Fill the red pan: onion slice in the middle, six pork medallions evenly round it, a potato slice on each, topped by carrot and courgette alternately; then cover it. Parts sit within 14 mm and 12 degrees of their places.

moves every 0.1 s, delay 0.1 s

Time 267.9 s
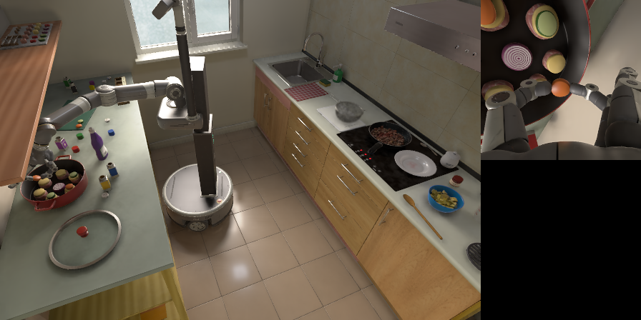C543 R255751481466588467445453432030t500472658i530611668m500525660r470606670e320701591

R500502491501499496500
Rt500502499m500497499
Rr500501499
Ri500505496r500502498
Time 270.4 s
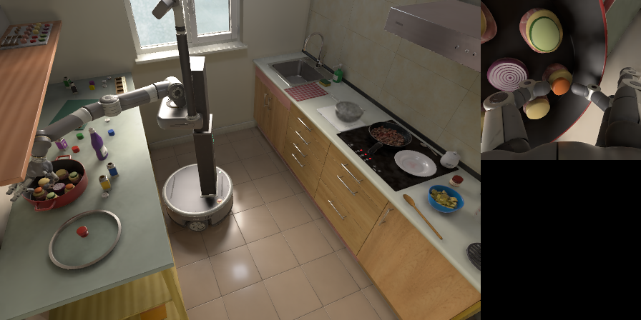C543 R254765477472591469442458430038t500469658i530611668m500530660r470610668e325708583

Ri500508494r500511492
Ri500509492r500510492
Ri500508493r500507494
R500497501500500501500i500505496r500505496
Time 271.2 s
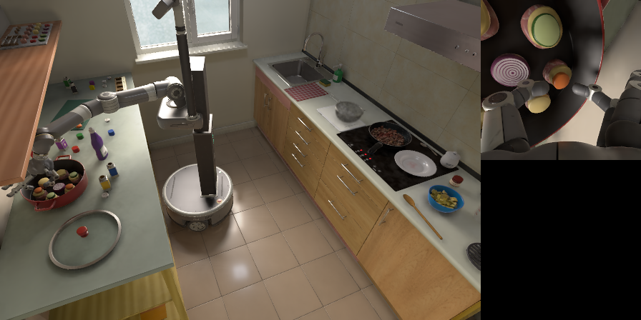C543 R254761481466588467443453433040t500467658i530624658m500531660r470625657e317706595

R499484540498505503500
R499483548499506501500i500502498e480487552
R498482552500507500500e485488551
R498483552500507499500t500497500m500502500e489486548
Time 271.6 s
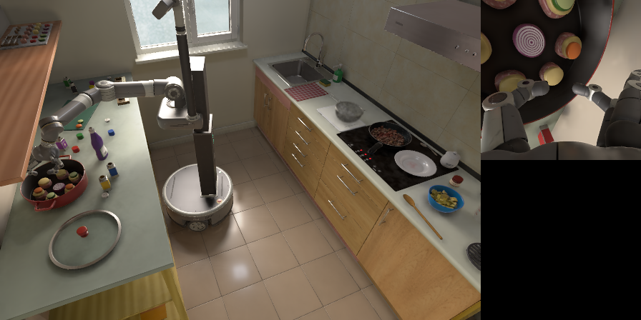C543 R253755498460586468439449439040t500467658i530623659m500531660r470625657e309701612

R498484552500507498500e493484547
R498487552500507498500i500503497m500502500e496486546
R497490553500507499500e498489546
R496492553500507499500e500491545
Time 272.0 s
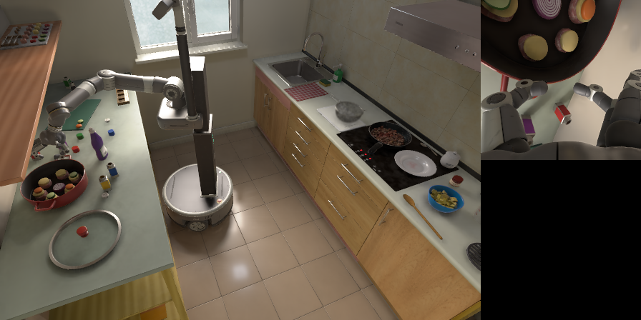C543 R252748521457586471433448447044t500465658i530623659m500533660r470625657e306696635

R496496554500508499500e502494544
R495499554500508499500e504496544
R494502554501507498500e505501541
R494504554501507497500
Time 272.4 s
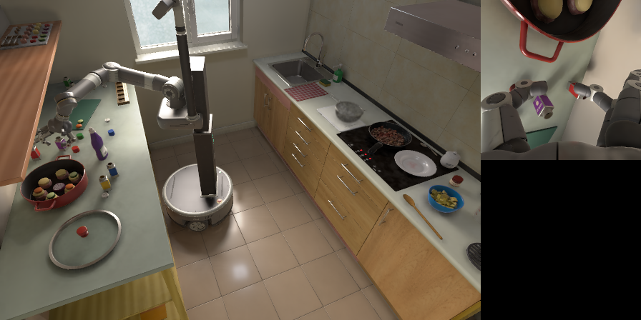C543 R250747545454585475427448455045t500465658i530622659m500533660r470625657e307693656

R493507553500507496500
R492508552501507495500e509503535
R491509553501507493500e509505531
R490509552501507492500e511504531
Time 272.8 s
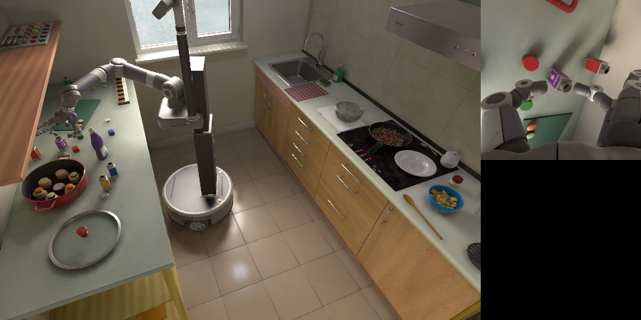C543 R248750569457588480420453463045t500465658i530622659m500533660r470625657e310694673

R490510552502507492500e511502527
R489511552502507492500e510500522
R489511551502507491500e510500520
R489511551502507490500e509501517
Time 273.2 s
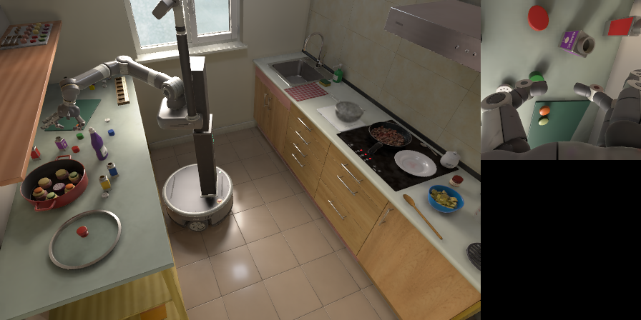C543 R243755592466593486411464471045t500465658i530622659m500533660r470625657e315696686

R489512551503507490500e507501513
R488513551503507490500e506499510
R488513551504506490500e505497507
R489512550504503490500e503498504
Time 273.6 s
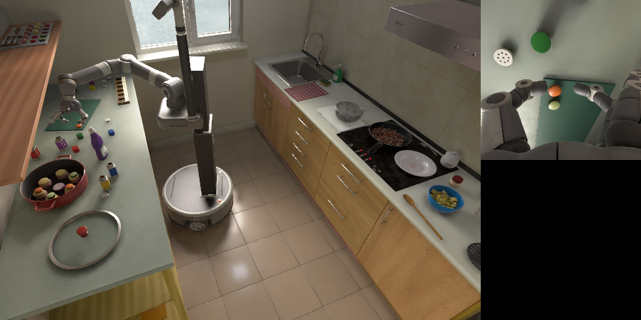C543 R238761618482598493404481480045t500465658i530622659m500533660r470625657e320696694

R490512547504501491500e501497501
R491512541504501491500e499497497
R493511528504501493500e495498492
R496511515503500494500e494501491
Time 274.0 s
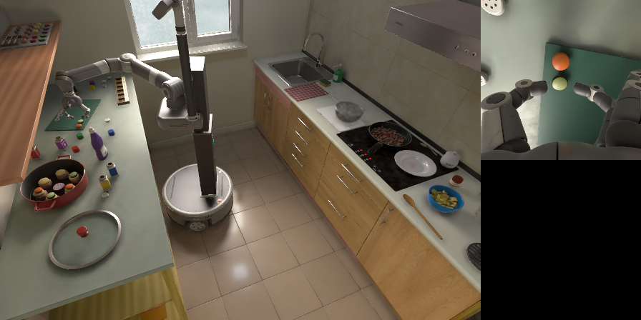C543 R234766636495600498402495481045t500465658i530622659m500533660r470625657e319695693

R498513506502500496500e494505492
R499514501501500497500
R500509500
hold
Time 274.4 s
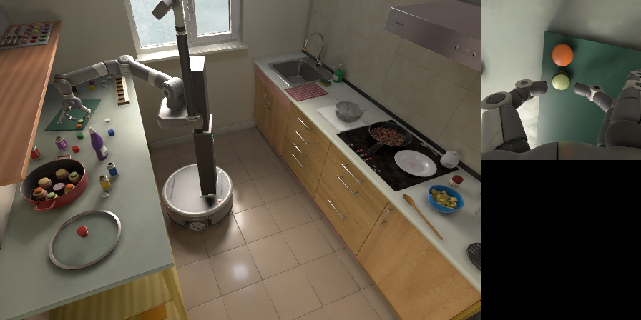C543 R234771638501600499402500481045t500465658i530622659m500533660r470625657e317697690

hold
R500504499
R499509498
R500510498
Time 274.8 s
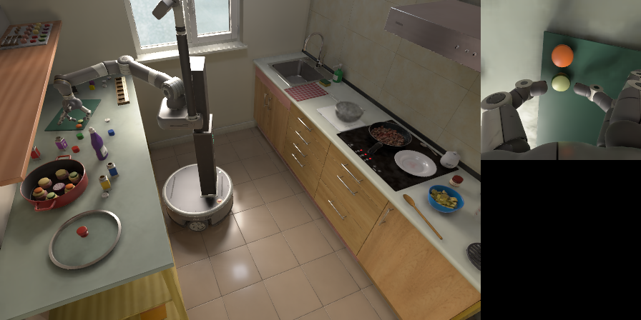C543 R234773637500600500402500481045t500465658i530622659m500533660r470625657e317698690

R500508500
hold
hold
R500501500
hold
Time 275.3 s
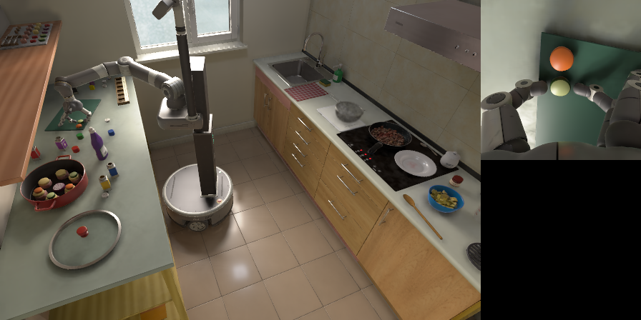C543 R234775637500600500402500481045t500465658i530622659m500532659r470625657e317699690

Rt500502501i500502498m500497501
Rt500510500m500489500
Rt500511500m500489500
Rt500502500m500499500
Rt500501499i500499500m500499499r500497503
Ri500497502r500494505
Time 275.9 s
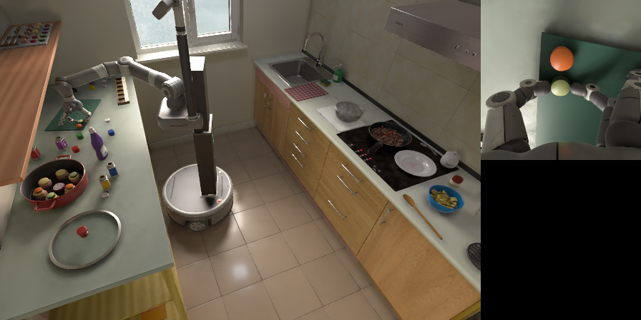C543 R234775637500600500402500481033t500471658i530621660m500526660r470625657e317699690

Rt500502499i500496503m500497499r500492506
Rt500503499i500496503r500493506
Rm500496499r500492506
R501500500i500498502r500492506
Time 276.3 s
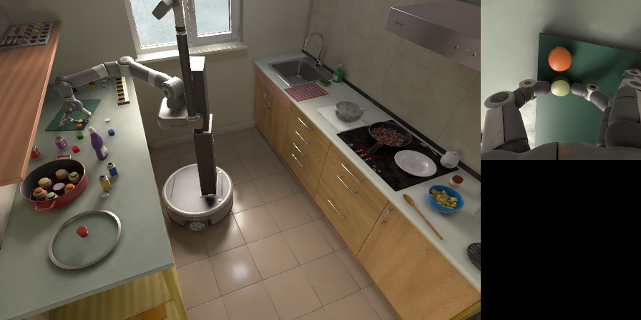C543 R234775637499600499402499481033t500470658i530617664m500527660r470618662e317699691

R501498500501500499500r500496503
R502496499500500500500r500495503
R502492497499500501500r500496503
R505488488499500503500e502500504
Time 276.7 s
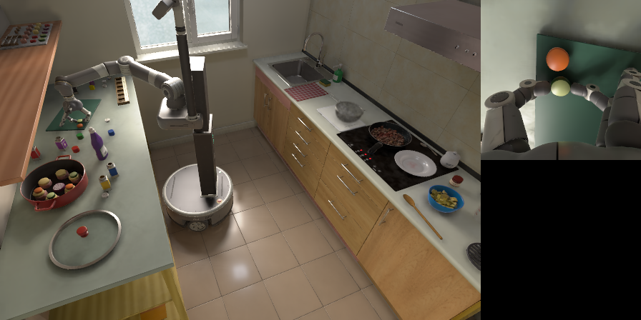C543 R234774637498600499402498481033t500471658i530614666m500527660r470613667e318699691

R508486477498501504500r500496502e503498504
R512483465497501506500r500499501e502495502
R514479457497501507500r500499500e500496499
R515479453497501507500r500499501e498496495
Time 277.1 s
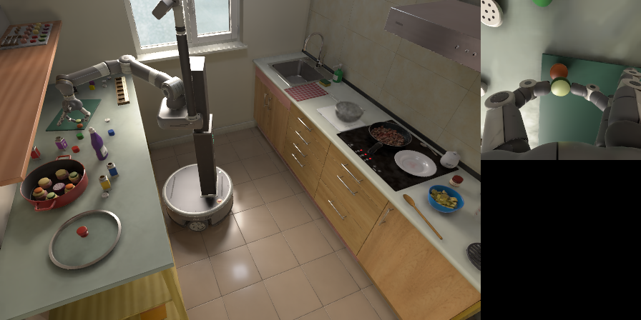C543 R237768627492600496402491482033t500471658i530614666m500527660r470609669e319697693

R514481451498500508500r500501499e495494489
R512482450499500508500r500499500e493492484
R511482449500501508500r500500499e490491477
R510484449500501508500r500498501e489491473
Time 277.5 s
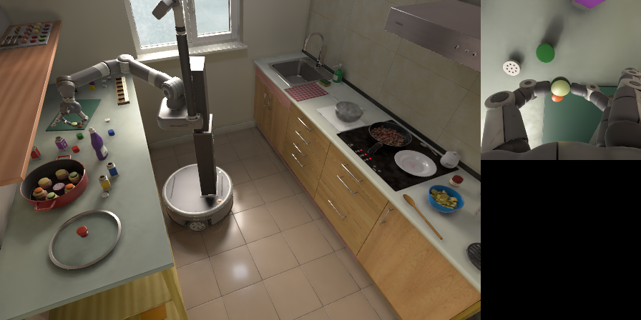C543 R243759606480598494404479483033t500471658i530614666m500527660r470609669e317695688

R509486448501501508500r500497502e489490469
R508487448501501508500e489489464
R508489447501501509500e490490462
R507491447501501509500e491491459
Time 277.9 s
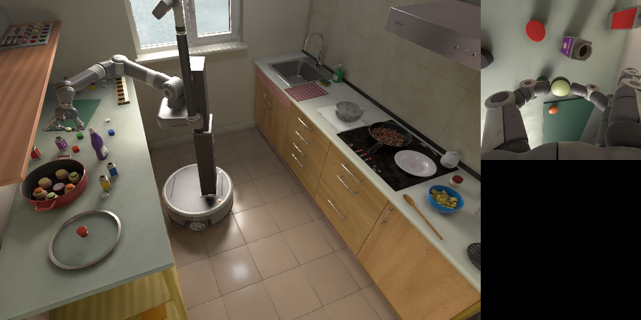C543 R246752583468595496407467485033t500471658i530614666m500527660r470606671e312690674

R506492446501501509500e492492454
R504494446501501509500e494493452
R503496446502501509500e496496449
R503498446501501508500e498499447
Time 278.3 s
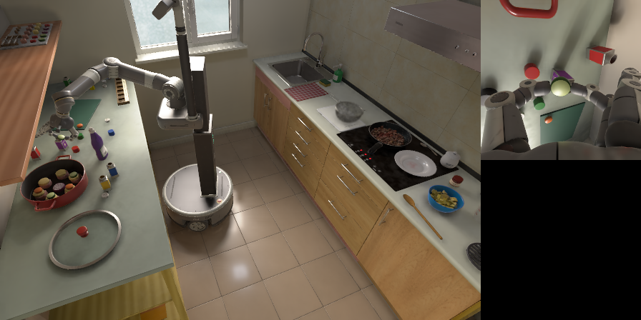C543 R248749559455589499412455486033t500471658i530614666m500527660r470605671e308686654

R502500445501501507500e501501446
R502500446500501506500e503505446
R502501446499500504500e506507447
R501503447499500501500e509510447
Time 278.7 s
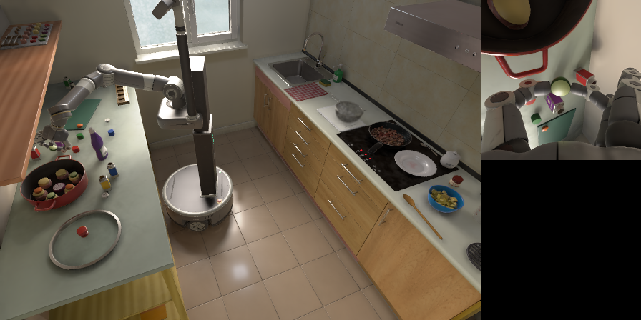C543 R249748534446584502416447487033t500471658i530614666m500527660r470605671e309686629

R501504447498500499500e512513447
R501506448497499497500e514517449
R500505451497499495500
R499504461497499493500
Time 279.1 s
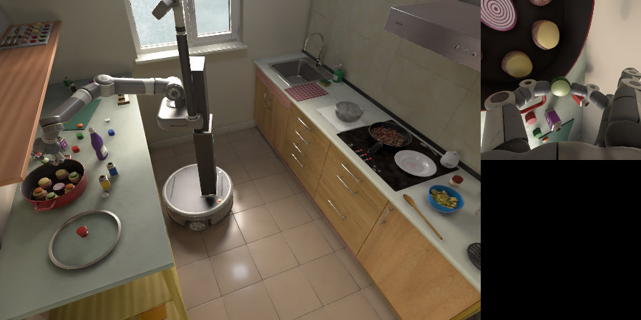C543 R250750511448585500415448488033t500471658i530614666m500527660r470605671e314692605

R500504471497499492500
R499503480497499492500
R499503490497499493500
R499503497498499495500
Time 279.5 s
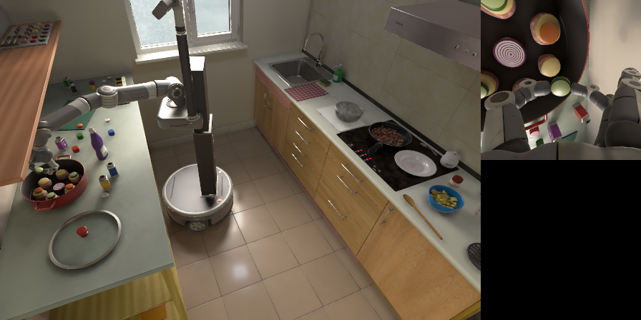C543 R250752497459591497410459489033t500471658i530614666m500527660r470605671e324697586

hold
hold
hold
hold
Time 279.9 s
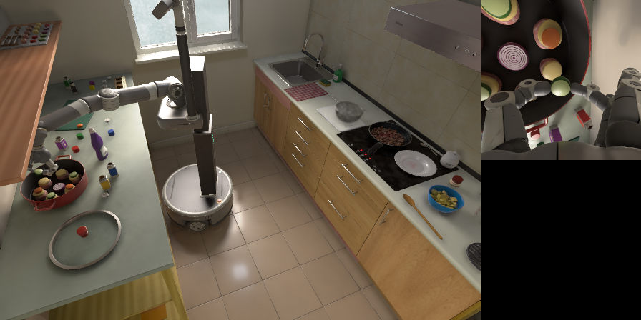C543 R250752496463593495408463489033t500471658i530614666m500527660r470605671e326698584

R499507501498500498500
R499516501497499496500
R498524501497499496500
R499525500497499497500
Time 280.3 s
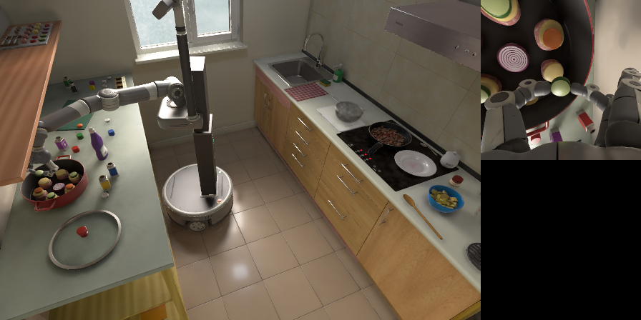C543 R250756496466594493407465489033t500471658i530614666m500527660r470605671e324700585

R500520500
R500513500500500499500
R501506500500500499500
hold
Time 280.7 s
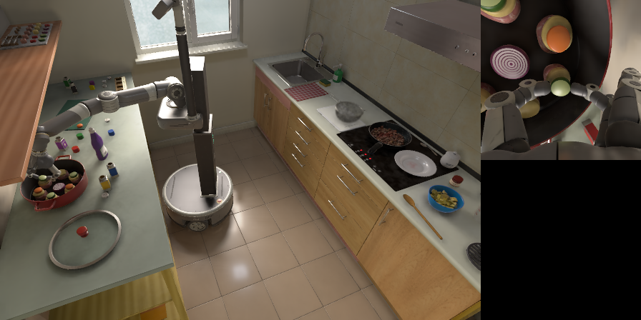C543 R249765496469595491406468489033t500471658i530614666m500527660r470605671e323704586

R499500501
hold
hold
hold
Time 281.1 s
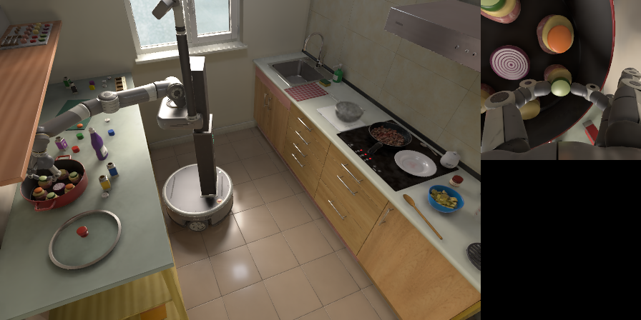C543 R249765496469595490406468489033t500471657i530614666m500527660r470605671e323704586

Rt500502500i500500499m500497499
Rt500501500m500499500
Rt500499500i500501499m500501500
Rt500497500i500503498m500502500
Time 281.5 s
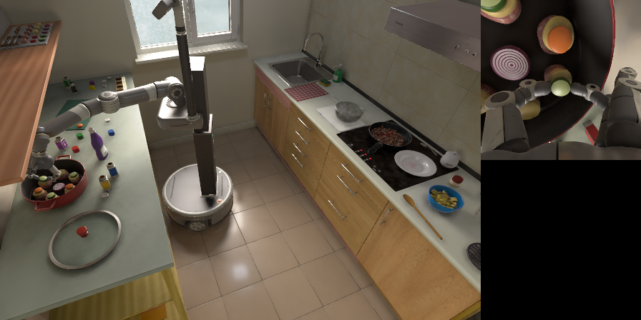C543 R249765496469595490406468489033t500471658i530610669m500527660r470605671e323704586

Rt500496500m500503500
Rt500496500i500504497m500503499
Ri500505496m500503500r500505497
Ri500507494r500512492
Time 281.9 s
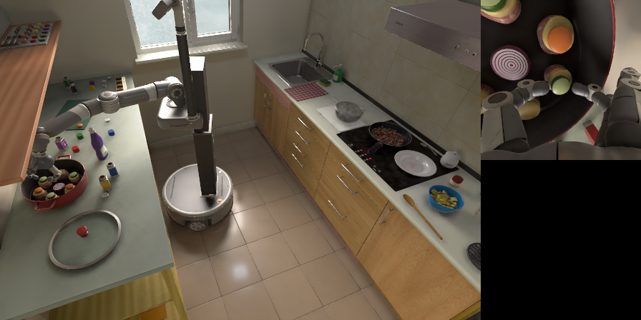C543 R249765496469595490406468489041t500467657i530612667m500531660r470606671e323704586

Ri500505496r500515490
Ri500505496r500513490
R500499500i500505496r500508493
R500496501499500501500i500512490r500505496e495501507
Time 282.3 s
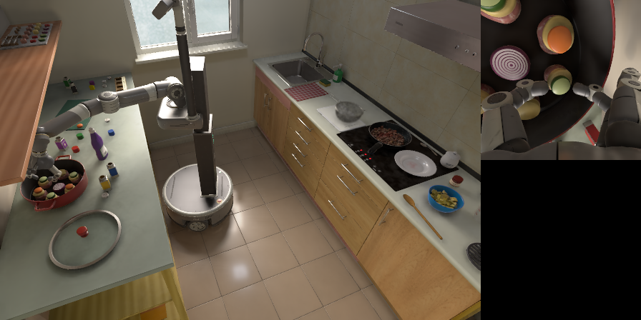C543 R249765496469595490406468489042t500466657i530614666m500531660r470620661e323704586

R500492504498500503500r500503497e487499517
R500489512497500504500i500508493
R500486520496500504500
R501484527495502504500
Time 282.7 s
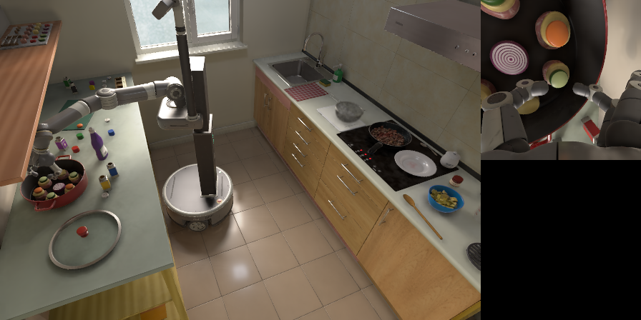C543 R249762499464593487408463491042t500466657i530624658m500532660r470624657e317703594

R501481533493505503500e478493554
R501481538492507503500
R499482544492509502500
R499484548493510501500e490495555
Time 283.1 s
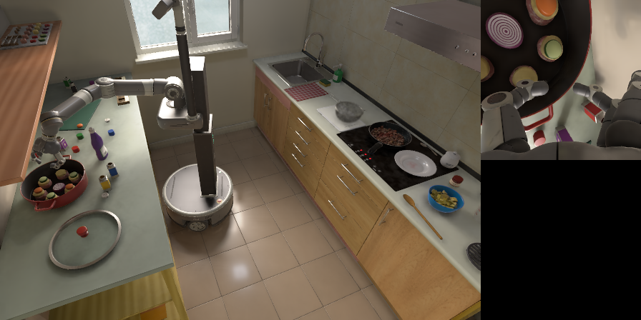C543 R250754514457588481410457503042t500466657i530624657m500532660r470624657e308700619

R498488551494511499500e494497554
R497493552496511497500e497499547
R496495552497511496500e500498544
R496498552498511496500e502498541
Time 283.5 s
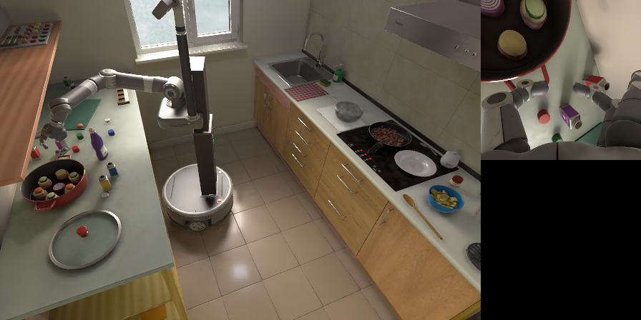C543 R249749536455587480411459521042t500466657i530624657m500532660r470624657e305698643

R495500553498512496500e504500541
R494503553498512496500e505503539
R493505552498511496500e507504539
R493507551498511495500e508505536
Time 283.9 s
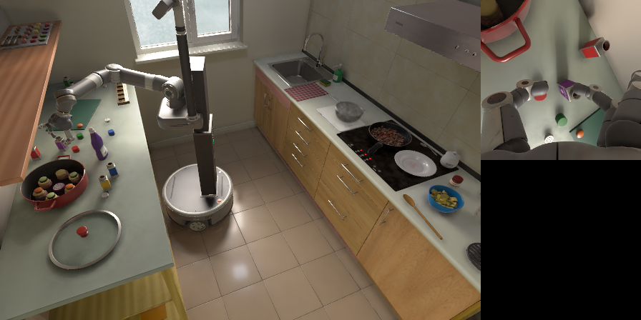C543 R247749560456588484415464538042t500466657i530624657m500532660r470624657e307699662

R493509551499511494500e509505533
R492510551499511492500e509505529
R491511550499511491500e509505526
R490512550499512490500e509504523
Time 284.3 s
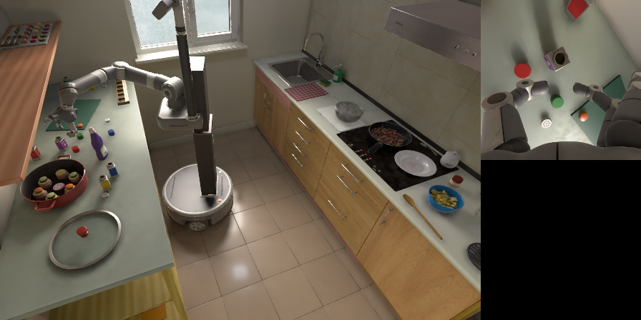C543 R244753582463592489419474553042t500466657i530624657m500532660r470624657e311701678

R491513550500512489500e508503519
R491513550500511489500e506504515
R490514549501511489500e506503513
R491515549501511488500e505501510
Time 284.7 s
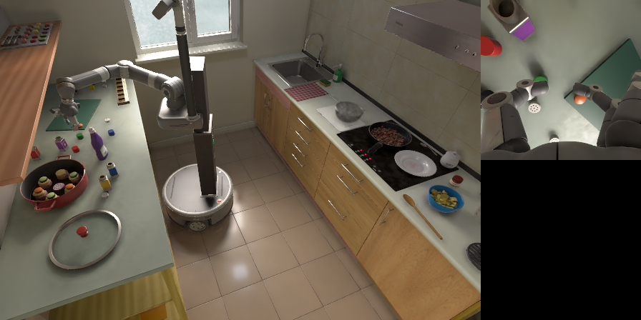C543 R240759605476597493427487567042t500466657i530624657m500532660r470624657e315704687

R492514545502508488500e503498505
R492513540503505489500e501495500
R494512527503502491500e497496494
R497511514503500493500e495499491
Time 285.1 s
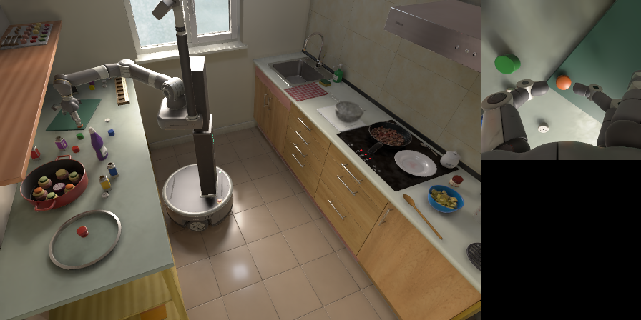C543 R236766625495600497433498574042t500466657i530624657m500532660r470624657e316703690

R499514504503500495500
R499515501502500497500
R500509499
R500502500
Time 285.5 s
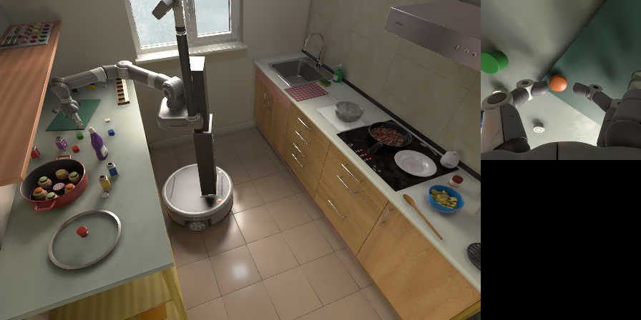C543 R236771626500600500433500574042t500466657i530624657m500532660r470624657e314705686

hold
hold
R504503501
R507507501
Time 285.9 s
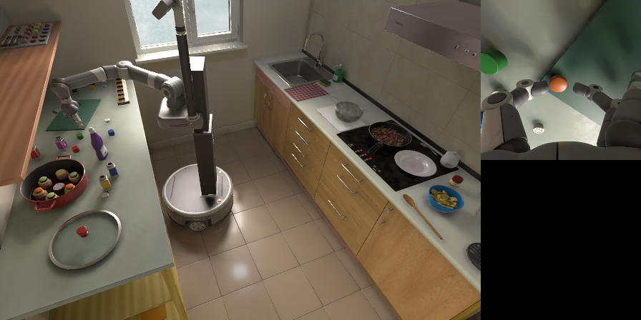C543 R237772626500600500433500574042t500466657i530624657m500532660r470624657e315705687

R505509501
R501509500
R500506500
hold
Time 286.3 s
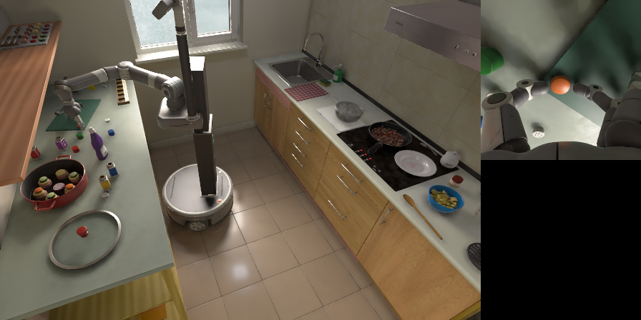C543 R238775626500600500433500574042t500466657i530624657m500531660r470624657e315706688

hold
Rt500509501m500492501
Rt500513501m500489501
Rm500489500
Rt500499499i500498501m500499499r500499502
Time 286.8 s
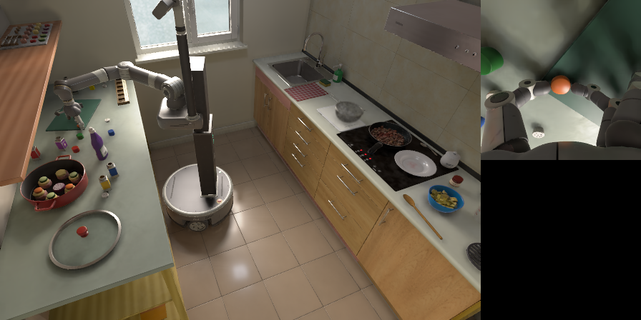C543 R238775626500600500433500574031t500472658i530624657m500526660r470624657e315706688

Rt500498498i500494505m500498498r500495504
Ri500493506r500493506
Rt500502499i500492506m500496499r500492506
Ri500492506r500492506
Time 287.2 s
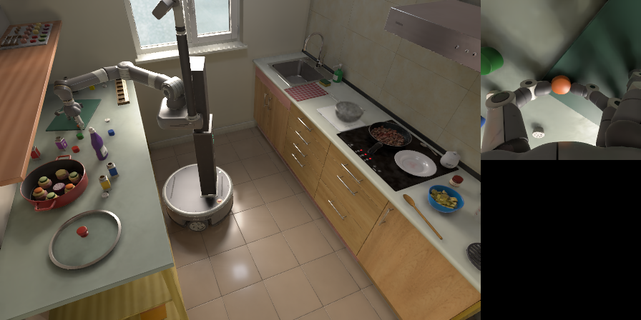C543 R238775626500600500433500574031t500471658i530620661m500526660r470620660e315706688

Ri500492506r500492506
R501498499i500492506r500492505
R501496499t500503499i500492505r500492505
R501494498499499499500i500492505r500493505
